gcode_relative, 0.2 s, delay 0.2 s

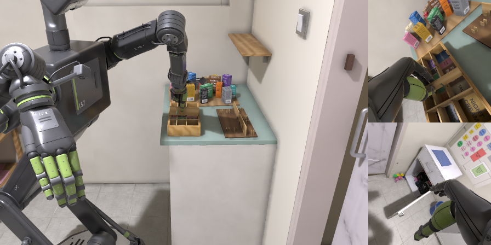R 318 -444 343, -1 0 -100, 79 -62 0, 96, tips 15 -12 123, 21 106 124, 4 106 125, -13 107 122, -28 104 102. L 280 461 91, -2 2 -100, 26 -96 -2, 0, tips 14 -39 124, 20 -54 125, 4 -54 124, -10 -40 66, -21 -39 60. Base. Camera 663 -855 708, -24 86 -45, 96 27 0

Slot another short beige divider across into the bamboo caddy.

T2 G91 G1 X-0.6 Y-1.0 Z-9.9 A0.3 B-1.2 C0.2 S0.0
